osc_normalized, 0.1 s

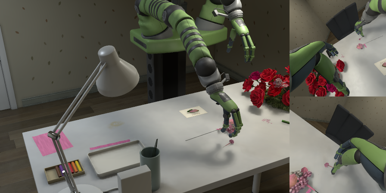R 933 -301 60, 7 1 -100, 99 12 7, 34, tips 15 16 147, 23 65 144, 7 65 144. L 668 -74 239, 0 0 -100, -100 0 0, 118, tips 15 27 141, 23 -110 144, 6 -110 144. Camera 1891 -1035 776, -83 35 -43, 40 91 -4

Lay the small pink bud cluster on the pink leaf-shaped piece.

[-0.003, 0.034, -0.040, 0.000, 0.000, 0.000, 0.43, 0.000, 0.000, 0.000, 0.000, 0.000, 0.000, 0.000, 0.000, 0.000, 0.000, 0.000, 0.000, 0.000, 0.000, 0.000, -1.00, 0.000, 0.000, 0.000, 0.000, 0.000, 0.000, 0.000, 0.000, 0.000]
